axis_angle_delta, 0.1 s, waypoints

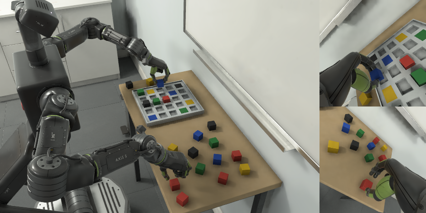R 349 -433 820, 0 1 -100, 100 -8 0, 37, tips 15 21 124, 23 73 126, 6 73 125, -10 40 66, -21 39 60. L 537 128 831, 1 0 -100, -99 12 -1, 25, tips 15 -28 124, 23 -67 125, 6 -68 125, -10 -43 56, -22 -42 50. Base. Camera 45 -1077 1669, 30 74 -61, 92 -40 -3

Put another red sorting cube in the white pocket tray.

right position: -0.3 -0.9 -0.6; rotation: -0.05 0.00 -1.00 1.8; gripper: 3.6; thumb: 0.0 0.0 0.0; index: 0.0 0.0 0.0; middle: 0.0 0.0 0.0; ring: 0.0 0.1 -0.1; little: 0.0 0.0 0.0
left position: -0.1 -0.2 -0.4; rotation: 0.07 0.07 1.00 1.5; gripper: 1.1; thumb: 0.2 -1.8 -0.6; index: -0.1 0.9 -0.3; middle: 0.0 0.9 -0.3; ring: 0.0 0.0 0.0; little: 0.0 0.0 0.0
base: 0.0 0.0 0.0
